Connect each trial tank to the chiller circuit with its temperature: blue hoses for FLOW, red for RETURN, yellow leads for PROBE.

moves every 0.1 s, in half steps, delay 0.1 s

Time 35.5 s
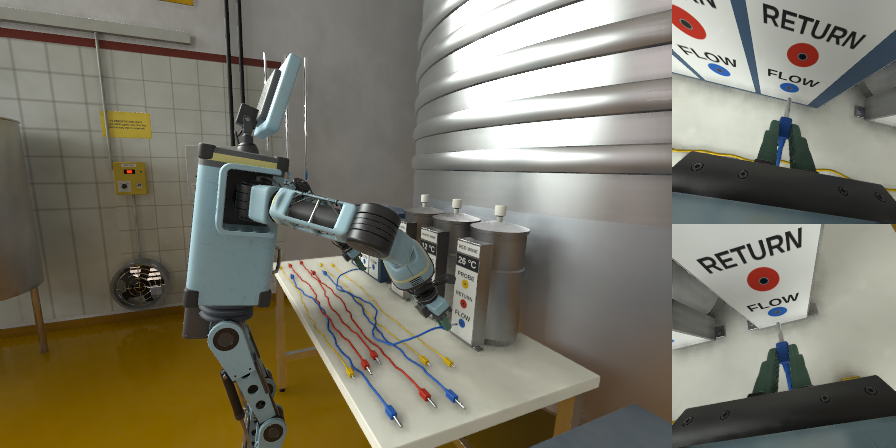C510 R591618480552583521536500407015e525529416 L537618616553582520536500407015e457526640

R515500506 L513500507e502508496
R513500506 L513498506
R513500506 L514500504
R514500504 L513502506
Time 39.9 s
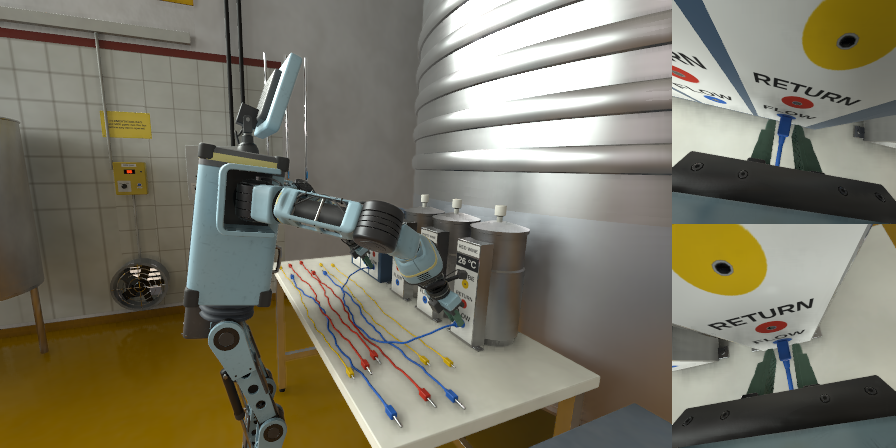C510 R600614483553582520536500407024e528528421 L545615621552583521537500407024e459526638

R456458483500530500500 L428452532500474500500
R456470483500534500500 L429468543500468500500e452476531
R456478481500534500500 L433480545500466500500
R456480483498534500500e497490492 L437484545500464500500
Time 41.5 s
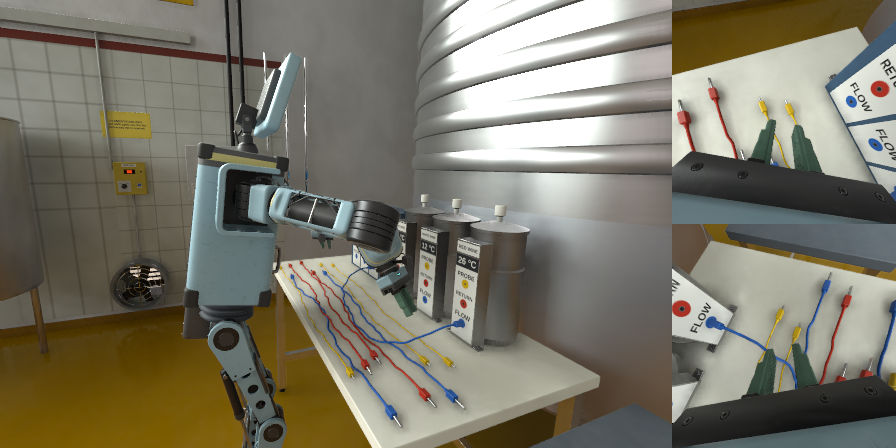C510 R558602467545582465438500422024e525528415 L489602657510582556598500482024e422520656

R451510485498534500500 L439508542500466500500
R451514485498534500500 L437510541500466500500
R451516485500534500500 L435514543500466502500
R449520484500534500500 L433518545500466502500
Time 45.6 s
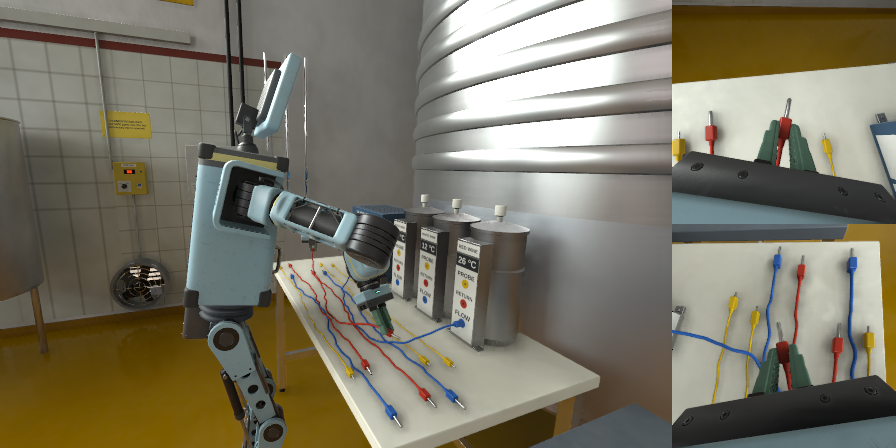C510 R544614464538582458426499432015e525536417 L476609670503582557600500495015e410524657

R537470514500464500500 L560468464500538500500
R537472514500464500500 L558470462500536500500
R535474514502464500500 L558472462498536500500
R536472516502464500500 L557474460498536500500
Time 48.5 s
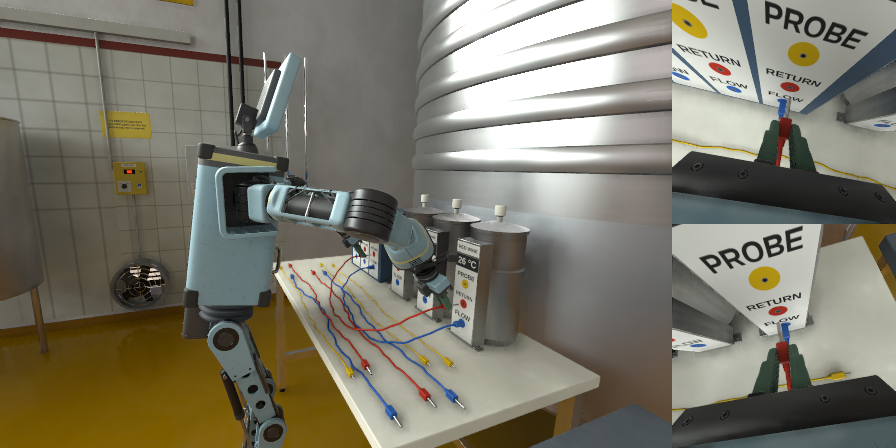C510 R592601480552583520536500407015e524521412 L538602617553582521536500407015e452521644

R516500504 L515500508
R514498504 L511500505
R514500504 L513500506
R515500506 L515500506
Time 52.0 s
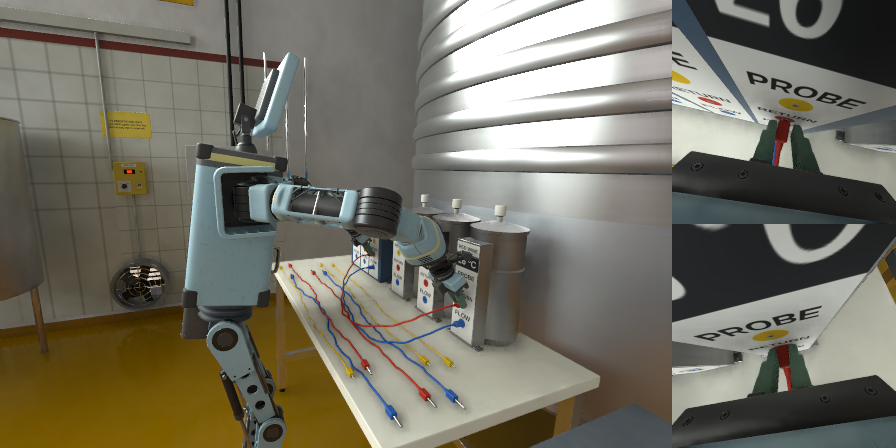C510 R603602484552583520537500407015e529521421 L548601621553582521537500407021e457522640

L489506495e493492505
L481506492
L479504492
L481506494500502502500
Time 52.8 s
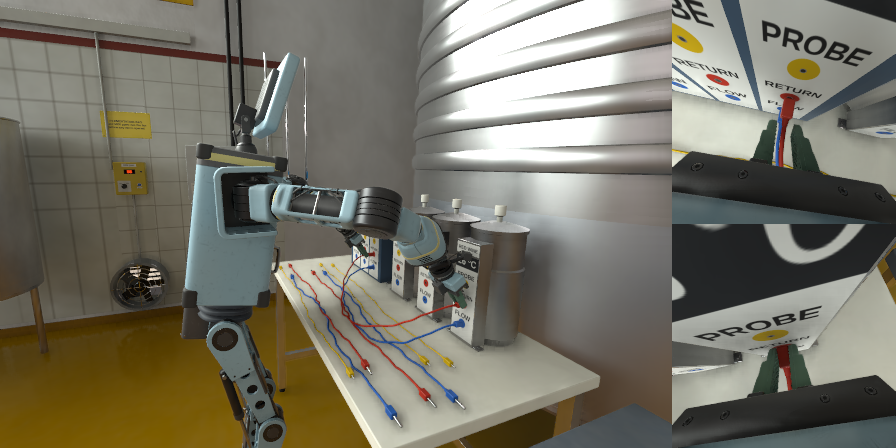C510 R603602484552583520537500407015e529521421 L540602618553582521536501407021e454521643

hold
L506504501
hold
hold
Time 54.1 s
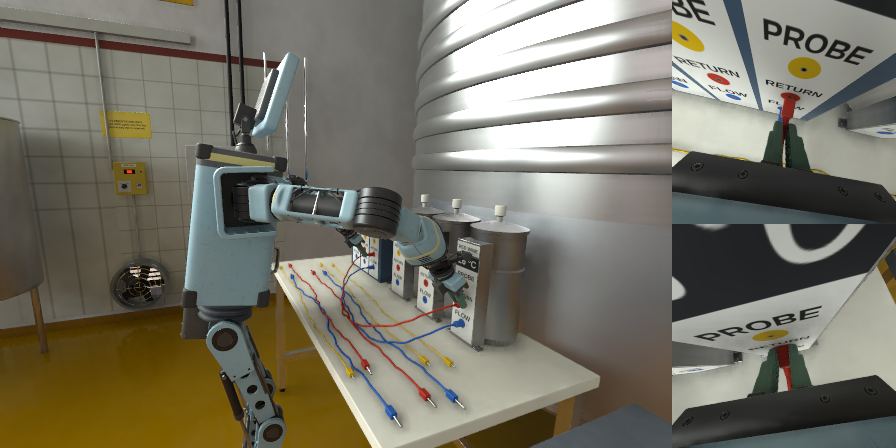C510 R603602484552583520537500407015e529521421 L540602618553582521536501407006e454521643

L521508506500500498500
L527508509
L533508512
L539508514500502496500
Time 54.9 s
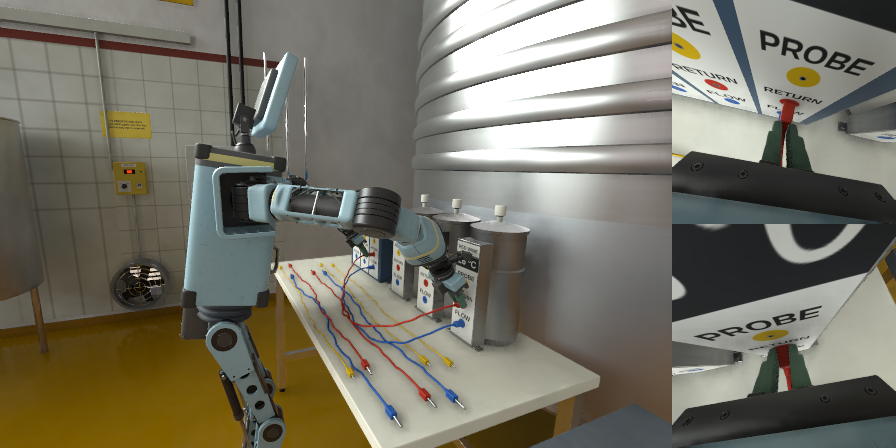C510 R603602484552583520536500407015e529521422 L542602619553582522537501407008e455522642

hold
hold
L531508509500502496500
L523506507
L518504504500500498500
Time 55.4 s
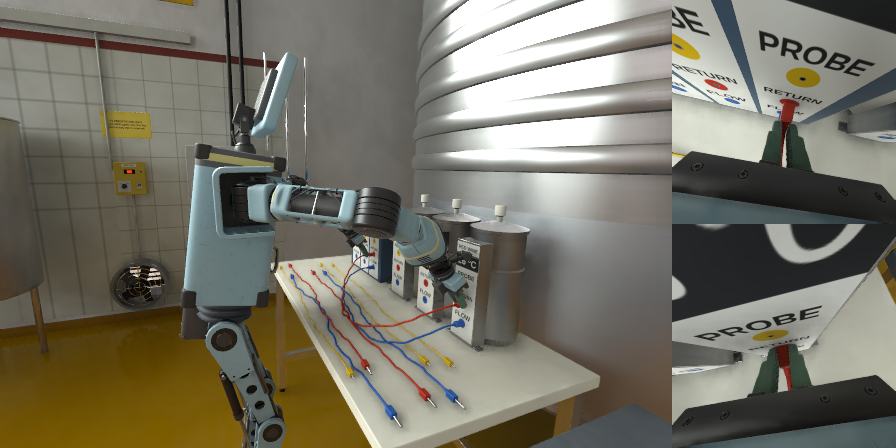C510 R603602484552583520536500407015e529521422 L542602619553582522537501407008e455522642

L510504501
L508504501498500500500
L506504499498502500513
hold
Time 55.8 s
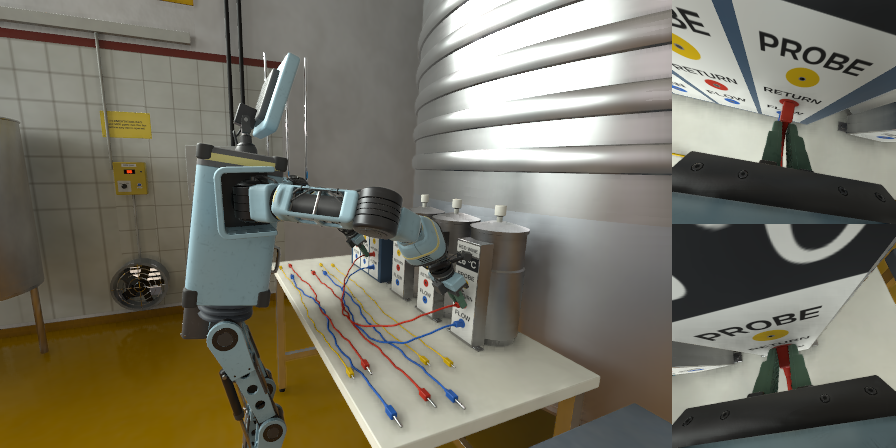C510 R603602484552583520536500407015e529521421 L542602619553582521537501407008e455522642

hold
hold
hold
L511504505
L517502508
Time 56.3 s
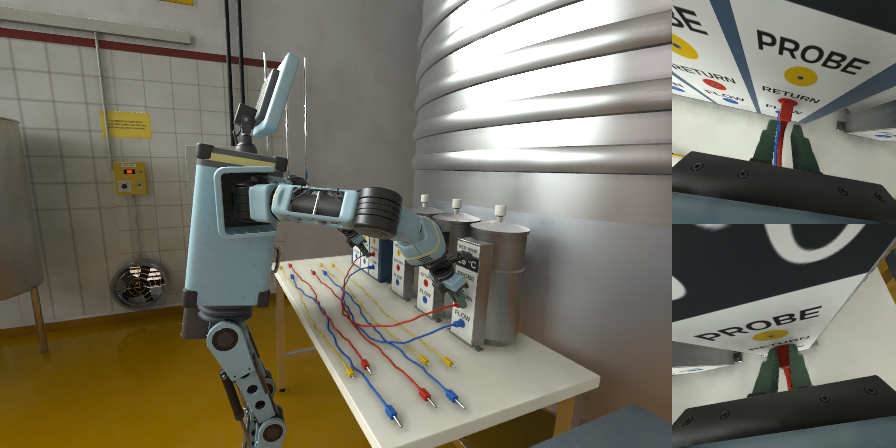C510 R603602484552583520537500407015e529521421 L542602618554582521536500407021e454522642

L523500509
L527498509
L525498509
L519500508
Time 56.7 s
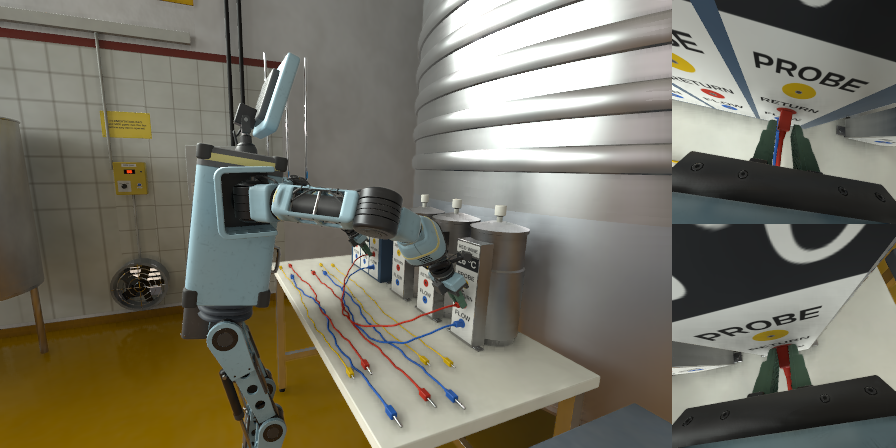C510 R603602484552583520537500407015e529521421 L546601620554582521536500407021e456522641

hold
L508504503
L506504501500500502479
hold
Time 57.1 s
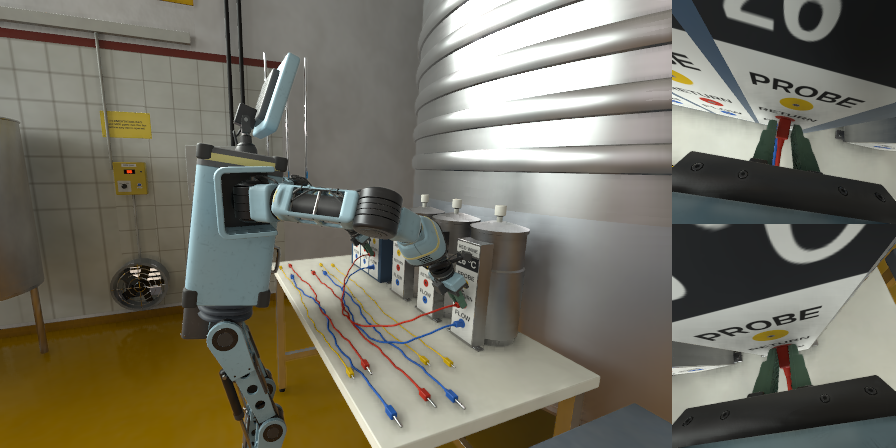C510 R603602484552583520537500407015e529521421 L547601621554582521536500407021e457521640

hold
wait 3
R521500508500502496500
R513500506 L504504498
R506500503500502498500 L502504498
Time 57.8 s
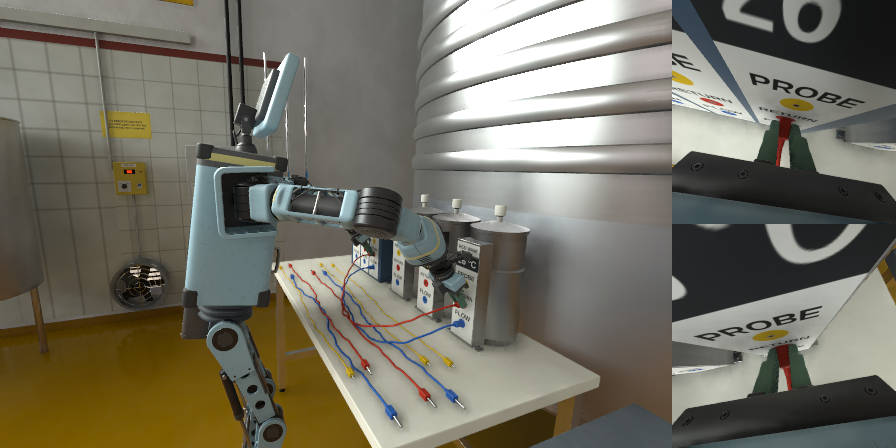C510 R603602484552583520537499407015e529521421 L547601621553582521536501407015e457521640

R500500502 L500502498
R498500500500500500500
R496500500
hold
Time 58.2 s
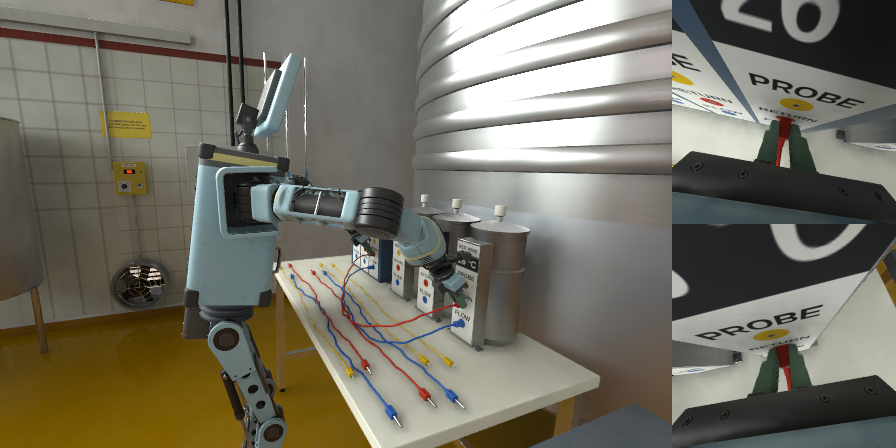C510 R603602484553583520536499407015e529521420 L547601621553582521536501407015e456521641

hold
R494500499500500502510 L500502498498500500510
R494500499500500502509 L500502498498500500509
hold
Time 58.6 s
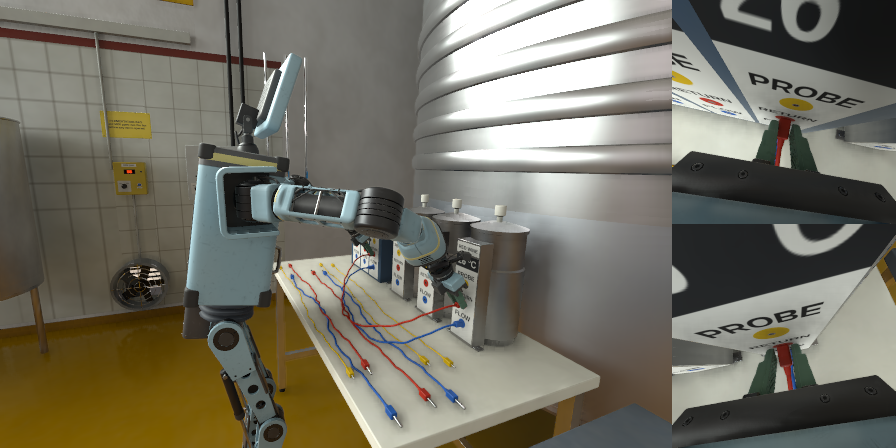C510 R602602484552583520536499407025e528521420 L547601620553582521536500407024e456521641

hold
R496492498 L494492499
R487478494500502500500 L482478496
R479466490500510500500 L468466500500492500500
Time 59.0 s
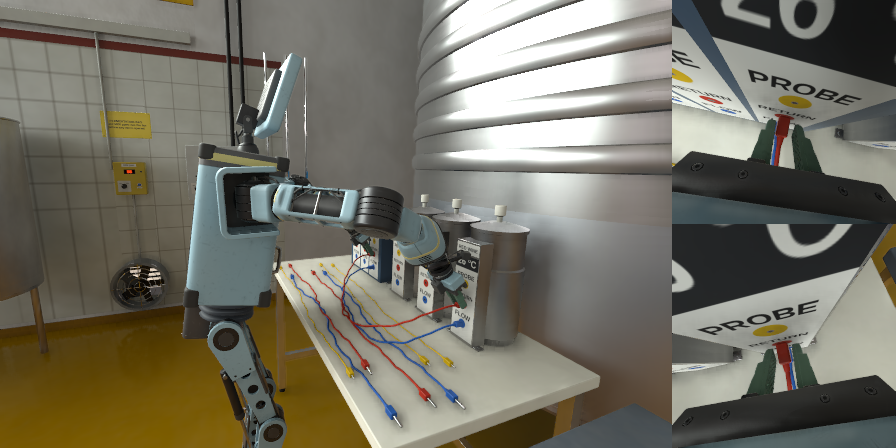C510 R601600483552583519536499407024e528520419 L547600620553582521536500407024e456521641

R475464485500524500500 L454466513500478500500
R478466481500532500500 L451478529500468500500
R480472478500534500500 L455494539500466500500
R485478474500536500500 L463506542500466500500e487498507
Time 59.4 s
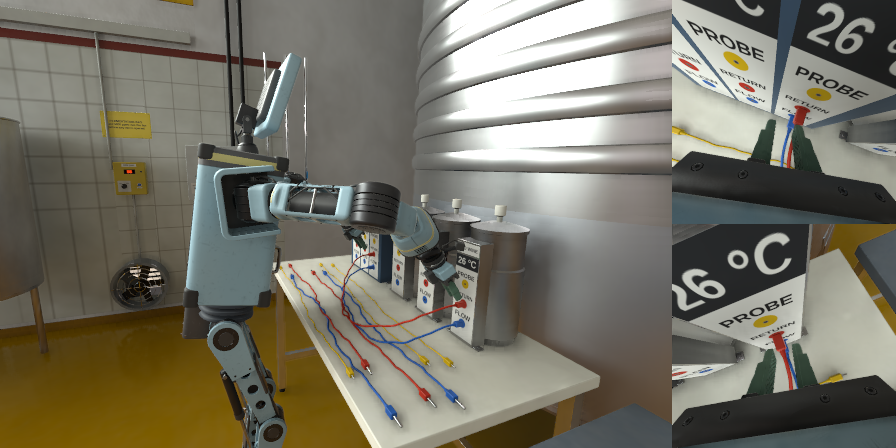C510 R596593479555583510518499402024e526517415 L537594624549582530552500415024e450518645

R485486470500536500500 L467512543500464500500
R486496466500534500500 L469512541500464500500
R488508466498534500500 L469518541500464502500
R489512469498536500500 L472514539502464500500
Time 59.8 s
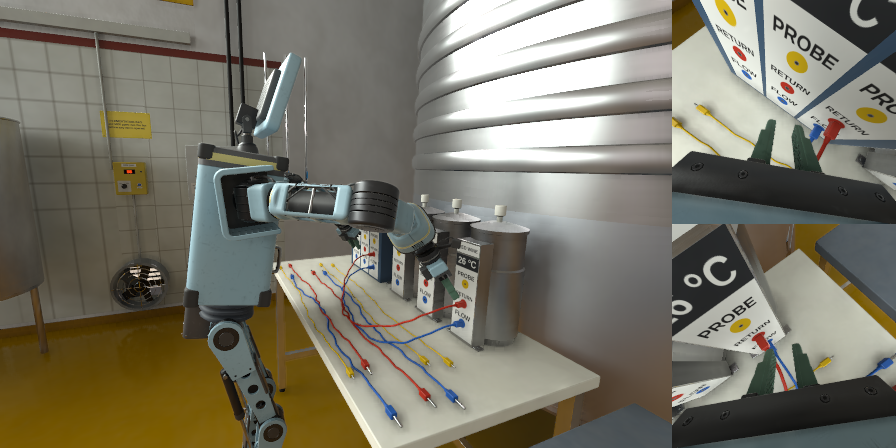C510 R593590473556583495491500400024e525517413 L530596633539582541573500432024e448518646

R491516469500536500500 L472516537500464500500
R493518471500534500500 L474516537500464500500
R493520473500534500500 L474514537500464500500
R491522475500534500500e510504517 L472516535500464500500
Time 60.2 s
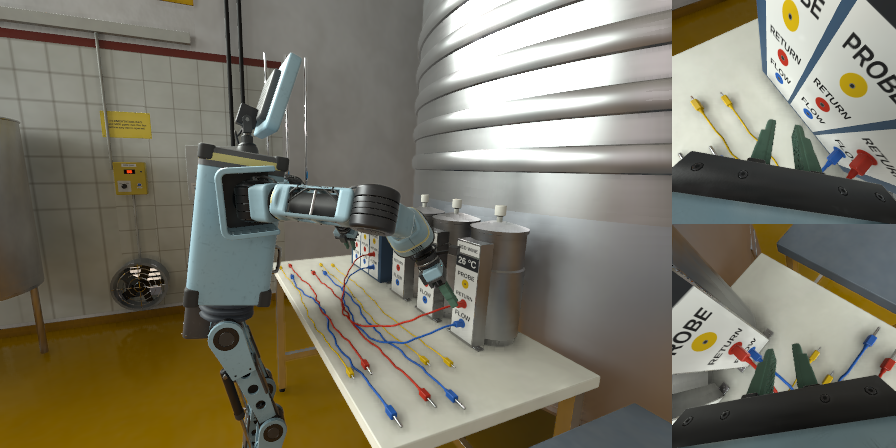C510 R591594466553582480465500406024e525518415 L524600642526582551589500454024e447521647

R491524475500534500500 L472518537500464500500
R490524477498534500500 L472518535500464502500
R490524479500536500500 L472516535500464502500
R492526479500536500500 L472516533500466500500
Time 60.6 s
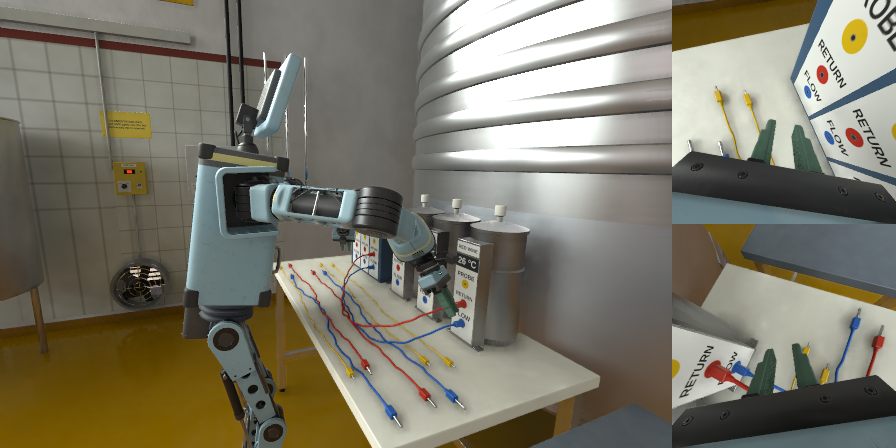C510 R589599461546582466441500419024e527520418 L517603650511582556598500481024e447524646

R492528481500534500500 L472518535500466500500
R490530481500534500500 L470520537500464500500
R490530483500534500500 L470520537500464500500
R490532485500534500500 L468522537500464500500
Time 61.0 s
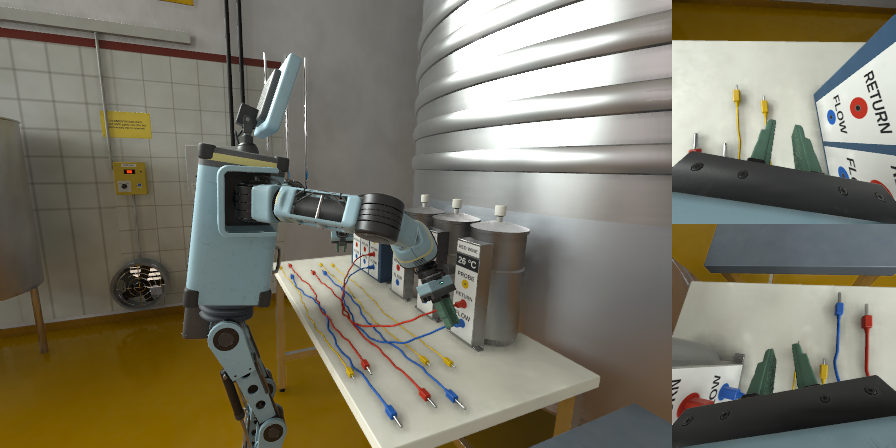C510 R587605456535582455422500438024e529524422 L511607658495582557600500508024e447527646

R489536487498536500500 L466528536500464500500
R491540489498532500500 L468532537500468500500
R493544491500526500500 L470540535500476500500
R497538494500516500500 L477538528502486500500
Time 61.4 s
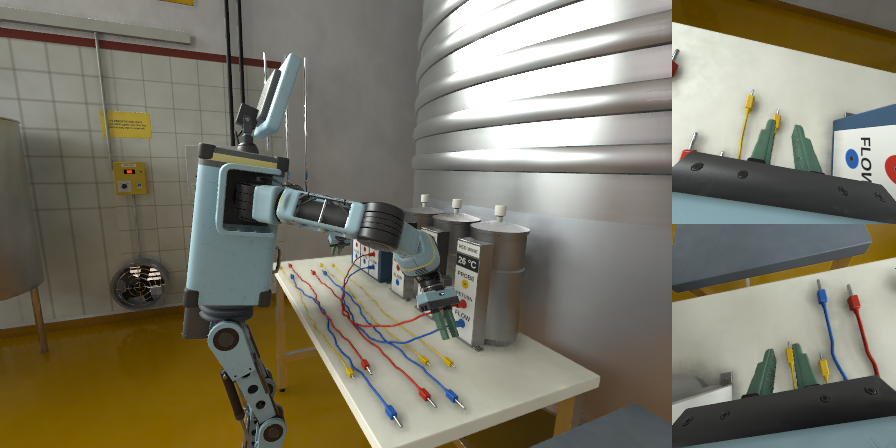C510 R585614453523582447409500460024e531530428 L504614666481582554594500533024e447531646

R498528498500506500500 L487528513
R500516500 L496516504
R500508500 L500508500
hold
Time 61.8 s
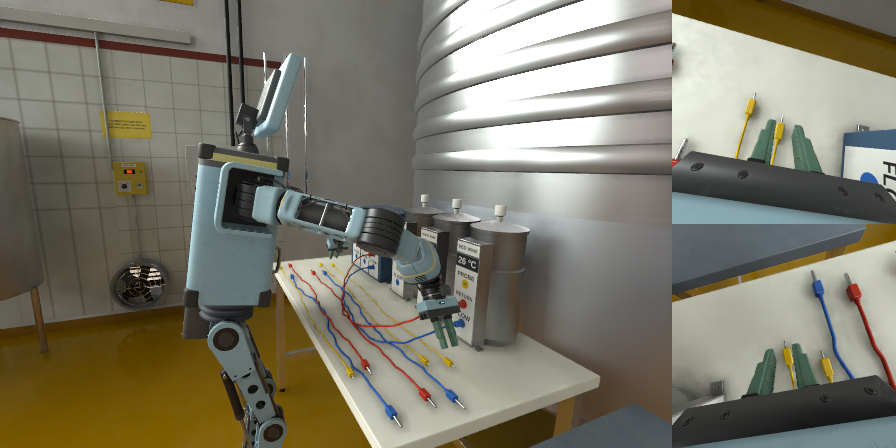C510 R585619453520582446407500464024e531534431 L501619669479582553593500537024e447534645

R500502500
hold
hold
L500500500
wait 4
L496498500
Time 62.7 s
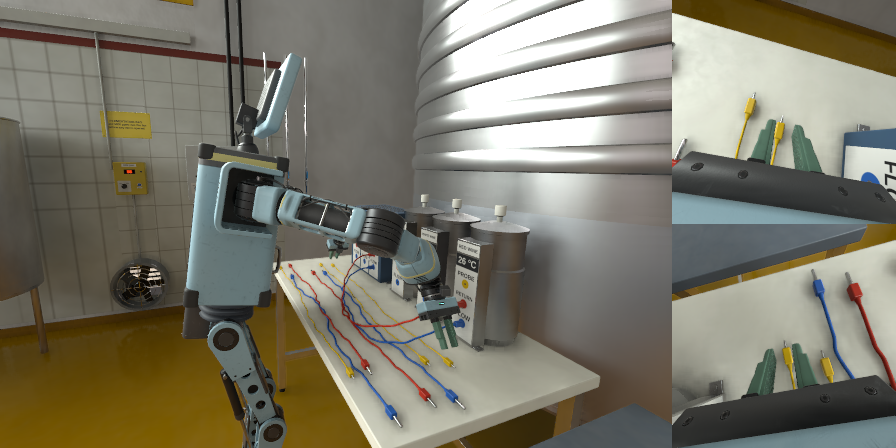C510 R585619453521582446407500464024e531534431 L501620669479582553593500537024e447534645

L494498499
L496498502
hold
hold
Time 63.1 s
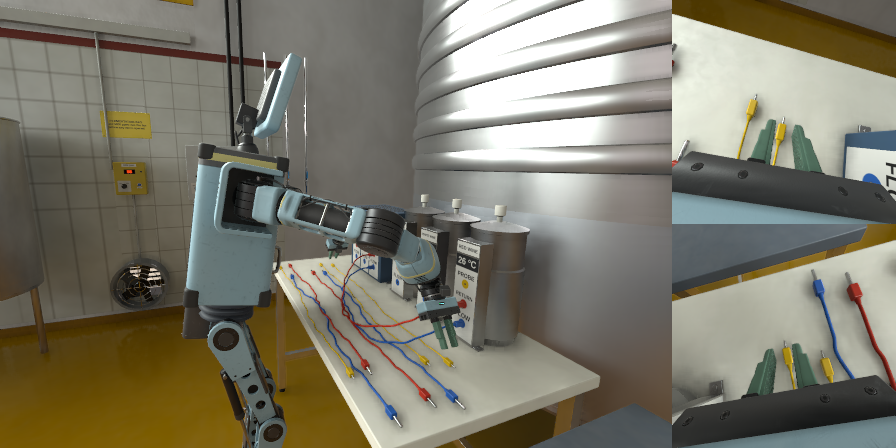C510 R585619453521582446407500464024e531534431 L500619669479582554593500537024e446534646

hold
R498508502500500500497 L500508498500502500497
R498518504500498500500 L500518496
R498528504 L500530496498502500500
R500534502500498500500 L500536498498504500500
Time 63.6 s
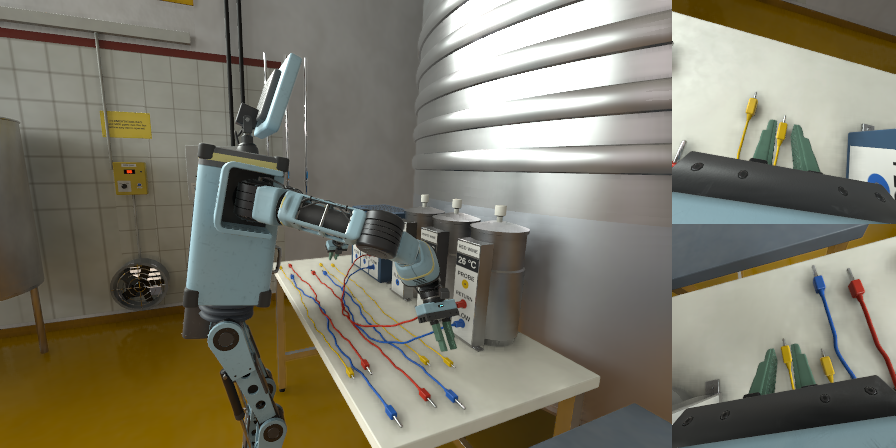C510 R585622453521582447407500463021e531535432 L500622669479582554593500536021e446535645

R500538502 L500536500
R500534502 L500532498
R500524500 L500522500
R500514500 L500514500
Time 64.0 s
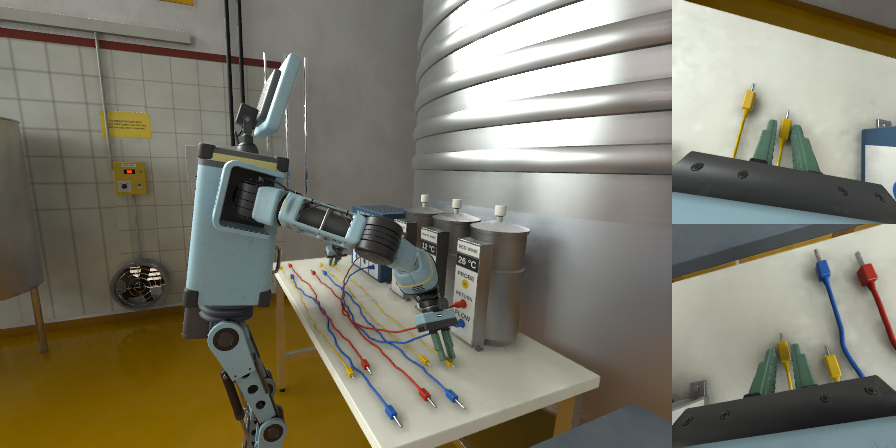C510 R584629454521582447407500463021e531539434 L500629668480582553594500534021e448539643

R500506500 L502506500
hold
hold
hold
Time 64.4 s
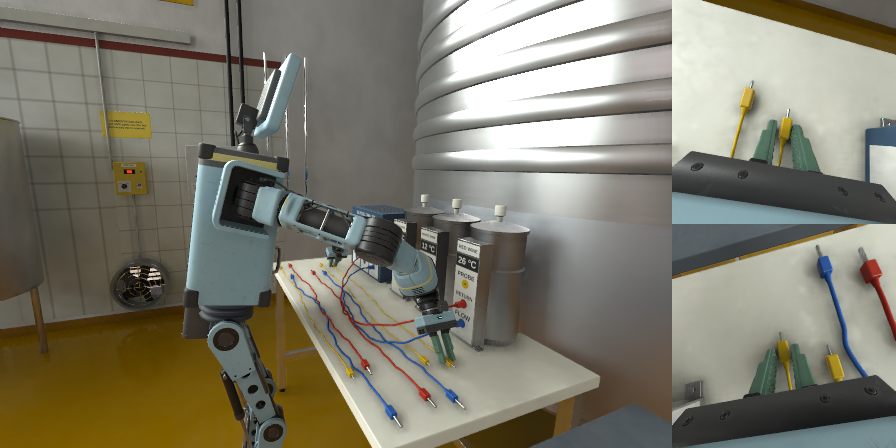C510 R585631454522582447407500463021e531540435 L501631668480582553594500534021e448540643

hold
R500500500500500500479 L500500500500500500479
R500500500
L500500500
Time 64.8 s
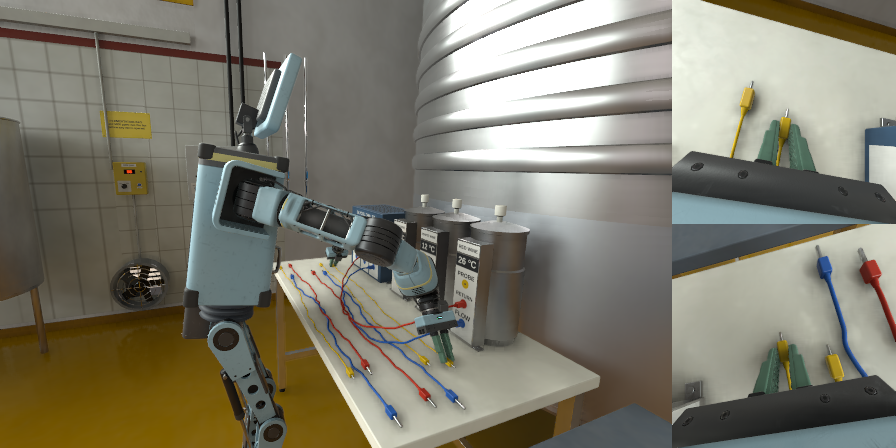C510 R585631454521582447407500463013e531540435 L501631668480582553594500534013e448540643

hold
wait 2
R502486500500496500500 L502482498500502500500
R504470502500490500500 L507462495500508500500e495470510
R505460507500480500500 L515448488500518500500e493460513
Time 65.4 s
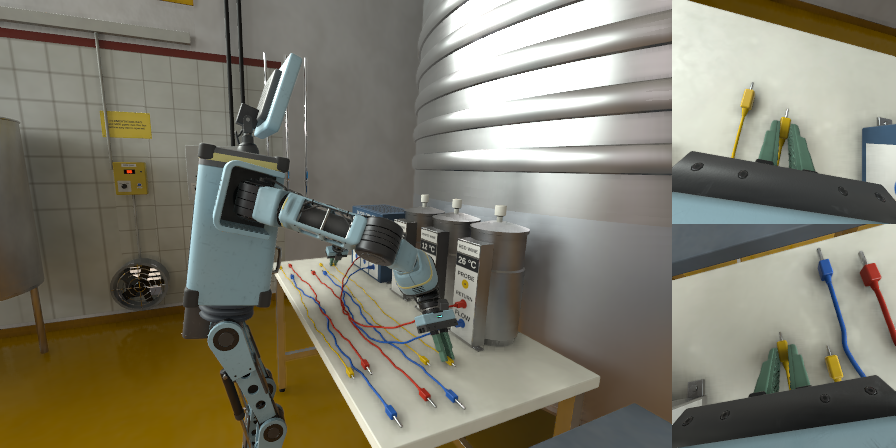C510 R585629454523582447408500460013e531540435 L501628668481582554594500533013e448540643

R507460509500470500500 L522446480500530500500
R507462513500466500500 L525450477500536502500
R508458515502464500500 L527450477500536500500
R508462517502464500500 L525458475500534500500
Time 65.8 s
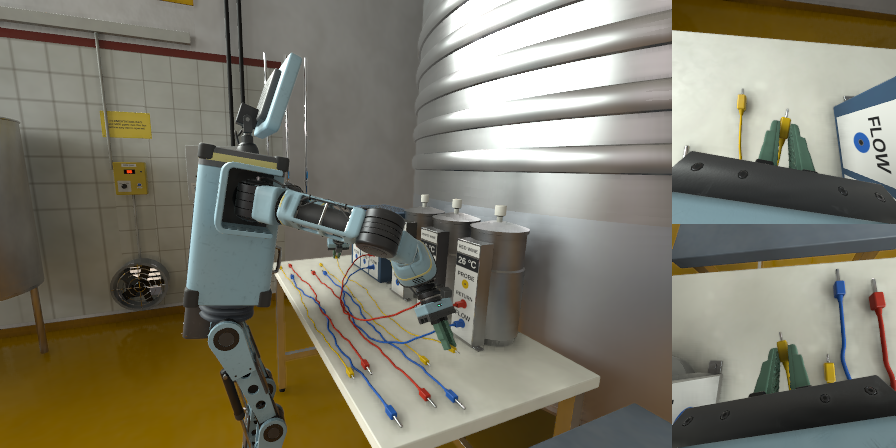C510 R586620456533582453419499441013e530533429 L506616664494582557599500510013e445531646

R508466517502464500500 L525464473500534500500
R506466515500464500500 L525464471498536500500
R507468513500466500500e493472475 L526466469498536500500
R506470515502466500500 L524468468500536500500
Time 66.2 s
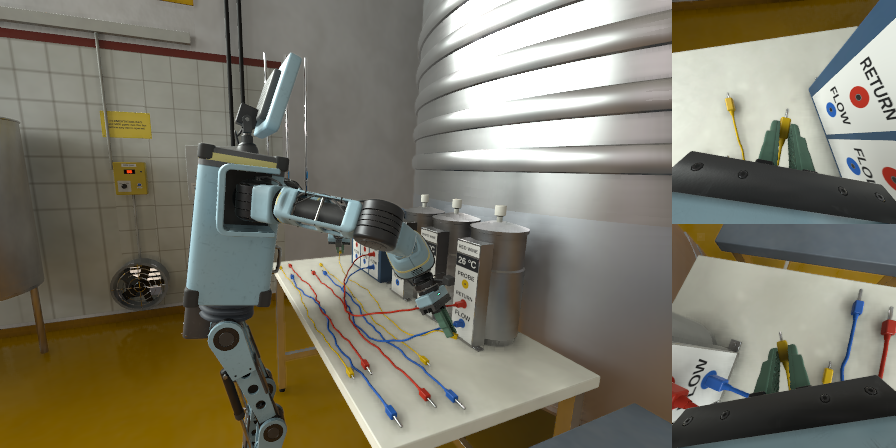C510 R588612459544582464438499421013e529528422 L512608657509583556599500483013e443526649

R506472515502466500500 L524470468500536500500
R504470515500464500500 L524468466500536500500
R504470517500464500500 L524468464500536500500
R502470516500466500500 L522470464500536500500
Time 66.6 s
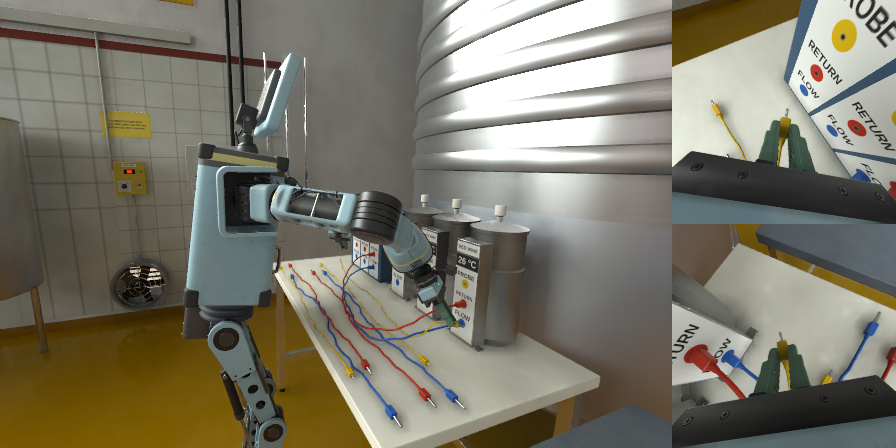C510 R589605462552582478462500408013e526523417 L517601650524583551590501457013e440522650

R502470516500466500500 L520472464498534500500
R500470518500466500500 L520472462498534500500
R500470518500466500500 L521472458500536500500
R498470518502464502500 L521472456500536500500e500480500
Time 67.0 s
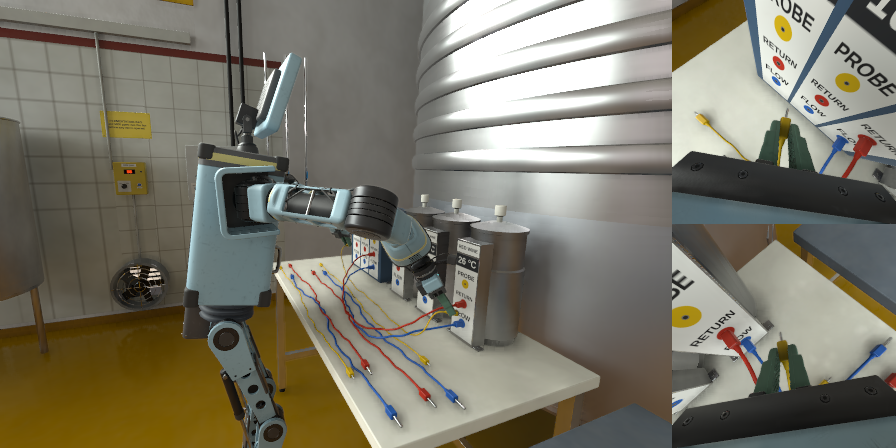C510 R589599466556582492487499401013e523519411 L521595641537583542575500434013e438518651

R498468518502464500500 L521472454498536502500
R496468520500466500500 L522474450498536502500
R494466521500466500500e489480487 L520474448500536500500
R491464525500464500500 L522474442500536500500
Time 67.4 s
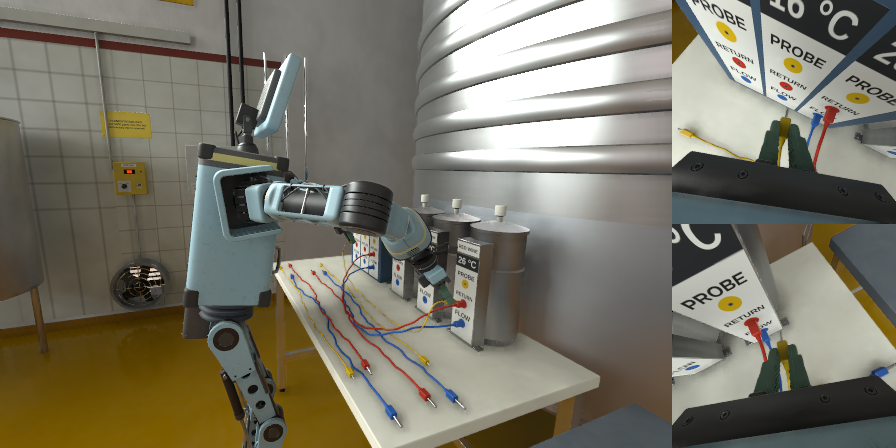C510 R589592471556583508514500401013e520517406 L526589631546583530554500416013e438514651

R491464527500466500500 L527474439498532500500
R499470532500476502500 L535482437498520500500
R506478537502486502500 L542494444
R511492529 L536506470
